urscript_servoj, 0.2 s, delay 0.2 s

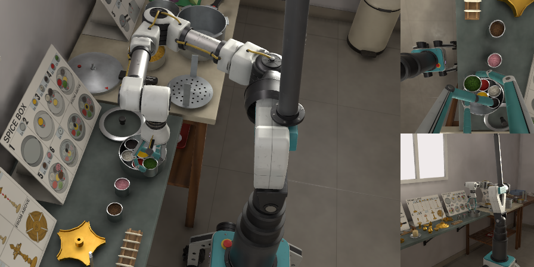R joints 97 29 -84 121 -88 96 -54, 372 -13 101, 1 -1 -100, 83 -56 1, 65, tips 0 53 155, 28 15 200, -27 16 200. Torso joints 250. Camera 246 1029 1479, 0 -66 -76, -99 -9 8
servoj([1.7007, 0.5106, -1.4645, 2.1121, -1.5302, 1.6711, -0.9434])
rq_move(160)
set_thumb([0.000, 0.053, 0.155])
set_index([0.028, 0.015, 0.200])
set_middle([-0.027, 0.016, 0.200])
set_torso([0.250])

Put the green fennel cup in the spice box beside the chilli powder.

servoj([1.6796, 0.6931, -1.4518, 2.2264, -1.5468, 1.6783, -1.3052])
rq_move(182)
set_thumb([0.000, 0.054, 0.154])
set_index([0.013, 0.014, 0.197])
set_middle([-0.012, 0.014, 0.197])
